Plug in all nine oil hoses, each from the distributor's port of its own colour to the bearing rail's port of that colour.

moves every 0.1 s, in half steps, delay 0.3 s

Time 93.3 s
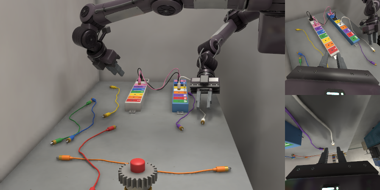C516 R556599540482562424597498475027e612526648 L478568562547570554575500434027e520497499

hold
R497506483
R494514467
R495520462500498500500
R495522469
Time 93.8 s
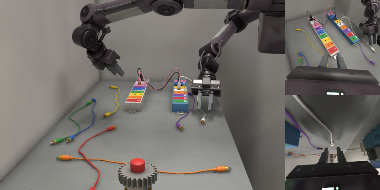C516 R556600540481562423597500476027e612526648 L478568562547570554575500434027e520497499

R498520479
R501516488
R502510494
R501506498
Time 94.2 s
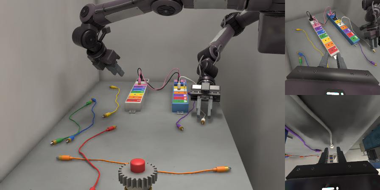C516 R555604532482562423597500477027e607530643 L477568561547570554575500434027e520497499

R502502501
hold
hold
R502500501500500500473
